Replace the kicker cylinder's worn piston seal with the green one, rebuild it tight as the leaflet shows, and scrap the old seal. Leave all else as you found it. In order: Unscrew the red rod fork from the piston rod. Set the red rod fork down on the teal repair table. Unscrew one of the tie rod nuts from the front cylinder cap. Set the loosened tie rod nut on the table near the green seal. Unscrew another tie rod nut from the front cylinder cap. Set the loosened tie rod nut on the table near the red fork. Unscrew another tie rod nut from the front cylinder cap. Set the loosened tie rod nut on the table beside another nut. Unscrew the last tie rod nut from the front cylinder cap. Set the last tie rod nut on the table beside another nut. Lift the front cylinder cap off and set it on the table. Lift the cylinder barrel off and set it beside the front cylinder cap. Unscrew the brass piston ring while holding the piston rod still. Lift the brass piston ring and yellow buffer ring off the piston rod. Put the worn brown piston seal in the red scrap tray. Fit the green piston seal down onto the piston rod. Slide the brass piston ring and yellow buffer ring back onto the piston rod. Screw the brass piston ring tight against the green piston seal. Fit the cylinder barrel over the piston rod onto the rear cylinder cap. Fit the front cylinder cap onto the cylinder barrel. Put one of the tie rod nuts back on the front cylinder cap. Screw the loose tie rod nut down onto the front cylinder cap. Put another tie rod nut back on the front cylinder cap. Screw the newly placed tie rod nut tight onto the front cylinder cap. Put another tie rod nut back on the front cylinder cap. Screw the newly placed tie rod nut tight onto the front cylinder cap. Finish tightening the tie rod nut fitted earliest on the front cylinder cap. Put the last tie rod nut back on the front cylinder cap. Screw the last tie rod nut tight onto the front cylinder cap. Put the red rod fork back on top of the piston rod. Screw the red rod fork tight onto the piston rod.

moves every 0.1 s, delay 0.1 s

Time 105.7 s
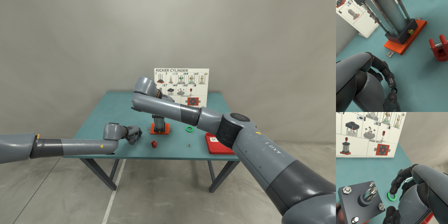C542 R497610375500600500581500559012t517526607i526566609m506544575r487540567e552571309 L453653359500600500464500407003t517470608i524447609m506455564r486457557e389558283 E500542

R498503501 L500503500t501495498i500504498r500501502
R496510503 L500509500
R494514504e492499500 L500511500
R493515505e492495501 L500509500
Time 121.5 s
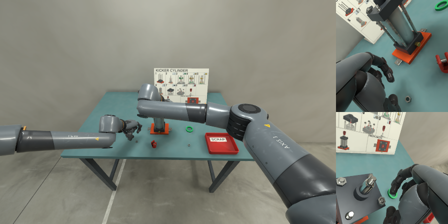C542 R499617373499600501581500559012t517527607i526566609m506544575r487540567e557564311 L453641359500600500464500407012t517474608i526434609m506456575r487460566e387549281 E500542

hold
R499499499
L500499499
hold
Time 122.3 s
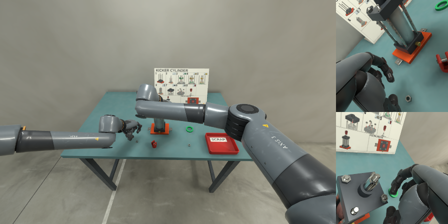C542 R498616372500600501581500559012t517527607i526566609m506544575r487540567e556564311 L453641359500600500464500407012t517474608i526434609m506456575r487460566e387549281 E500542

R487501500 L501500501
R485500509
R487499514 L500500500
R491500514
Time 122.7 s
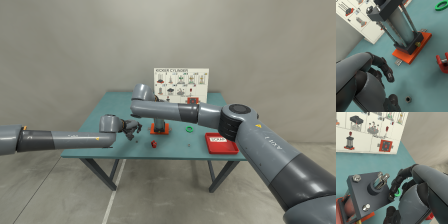C542 R492617375500600500581500559012t517527607i526567609m506544575r487540567e549563311 L453641359500600500464500407012t517474608i526434609m506456575r487460566e387549281 E500542

R502500514
R514498511
R520499502
R520500492
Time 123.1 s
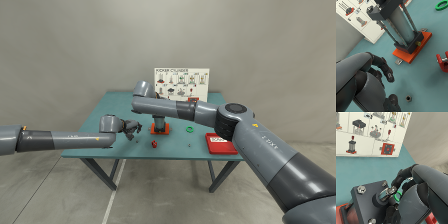C542 R496616379499600501580500559013t519525608i526566609m506544575r487540567e551563311 L453641359500600500464500407012t517474608i526434609m506456575r487460566e388549281 E500542

R516501487
R513501487e519500500
R505501491 L502500501
R496500494 L501500501
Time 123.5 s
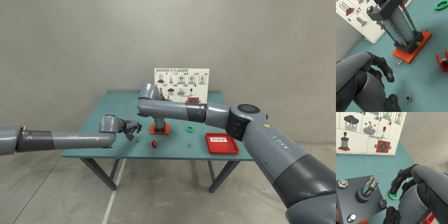C542 R500616374500600501581500559012t517527607i526566609m506544575r487540567e557563311 L453641359500600500464500407012t517474608i526434609m506456575r487460566e387549281 E500542

R493500497 L499500500
hold
R499500499 L499500499
hold
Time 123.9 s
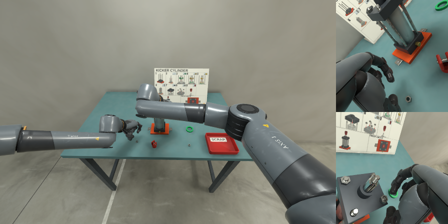C542 R498616373500600501581500559012t517527607i526566609m506544575r487540567e557564311 L453641359500600500464500407012t517474608i526434609m506456575r487460566e388549281 E500542

hold
hold
R494500505
R489500508500499500500
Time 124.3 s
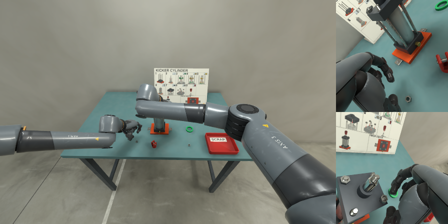C542 R497616374500600501581500559012t517527607i526566609m506544575r487540567e555564311 L453641359500600500464500407012t517474608i526434609m506456575r487460566e387549281 E500542

R492500506500494500500
R498500503500489500500 L501500500
R503500502500491500500
R503500501 L501499500
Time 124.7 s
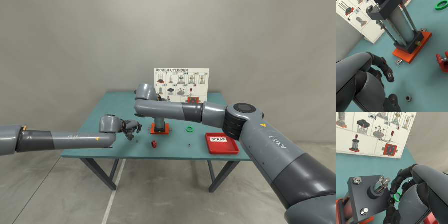C542 R496616376500600500573500568012t517527607i526566609m506544575r487540567e555563311 L453641359500600500464500407012t517474608i526434609m506456575r487460566e387549281 E500542

R501500501
hold
hold
hold
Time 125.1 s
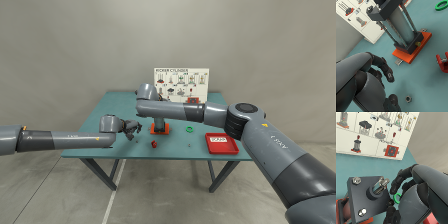C542 R496617376500600500573500568012t517527607i526566609m506544575r487540567e556563311 L453641359500600500464500407012t517474608i526434609m506456575r487460566e388549281 E500542

hold
hold
Rt501504500i500495500
hold
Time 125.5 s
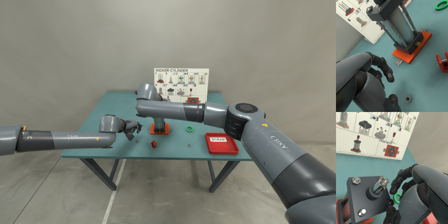C542 R496617376500600500573500568011t517527607i526565609m506544575r487540567e556563311 L453641359500600500464500407012t517474608i526434609m506456575r487460566e387549281 E500542

Rt500504500i499495500
Rt500498500i500495500
Ri500495500
R501500500i499495500
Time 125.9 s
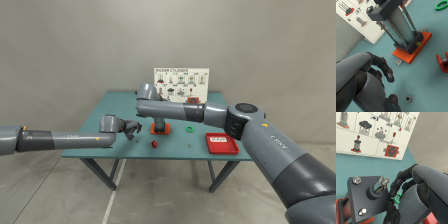C542 R496616376500600500573500568006t517528608i525558609m506544575r487540567e556563311 L453641359500600500464500407012t517474608i526434609m506456575r487460566e387549281 E500542

Ri499495500
Ri499495500
Ri500499500
R500500499500499500500t500503499i500498498m500500499r500500499
R499500499t501506498i500496497m500500497r500500497
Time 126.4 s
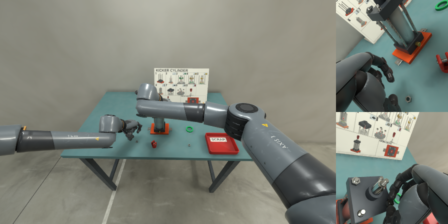C542 R496616376500600500573500568005t517527608i525554609m506544575r487540567e556563311 L453641359500600500464500407012t517474608i526434609m506456575r487460566e387549281 E500542

Rt501507498i500495496
Rm500500497r500500497
Ri499493497m500500497r500500497
Rt500502499i500495498m500500497r500500497
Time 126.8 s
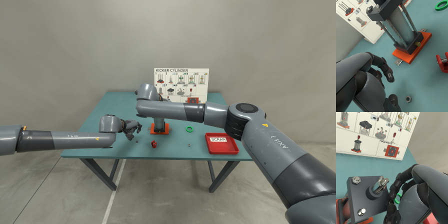C542 R496617376500600500573500569002t517530607i525554609m506544571r487540563e556563311 L453641359500600500464500407012t517474608i526434609m506456575r487460566e387549281 E500542

Rt500502500m500500497r500500497
Rt500503499m500500497r500500497
R500500500500496500500t500502499m500500497r500501498
R500500500500487500500t501503499i500494497
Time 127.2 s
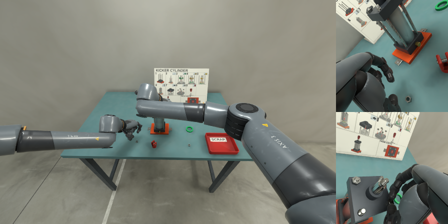C542 R496616376500600500572500569002t517530607i525554609m506544567r487540559e557563311 L453641359500600500464500407012t517474608i526434609m506456575r487460566e387549281 E500542

R500500501500478500500t501502499i500495497m500501498r500501499
R500500501500472500500r500501499e527493499
R500499501500469500500
R500499501500469500500t501503499i500494497
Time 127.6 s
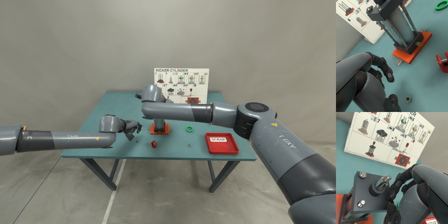C542 R496616377500600500545500590003t517530607i525554609m506545565r487542558e567560311 L453641359500600500464500407012t517474608i526434609m506456575r487460566e387549281 E500542

R500498500500474501500r500501499
R500496500500482501500t500504499i499493496m500500499
R500494499500489500500t500505498i499492495
R500492499500493500500t500506498m500500499e508493498
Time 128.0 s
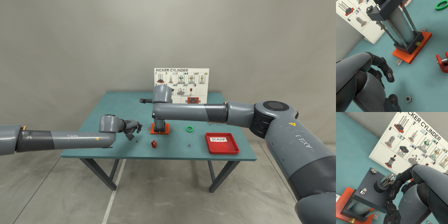C542 R496615377500600500512500599002t517531607i525554609m506545565r486543557e574559309 L453641359500600500464500407012t517474608i526434609m506456575r487460566e387549281 E500542

R500493499500495501500i499492495m500500499r500500499
hold
Rt501505498i499495497
Rt501503498i500497498
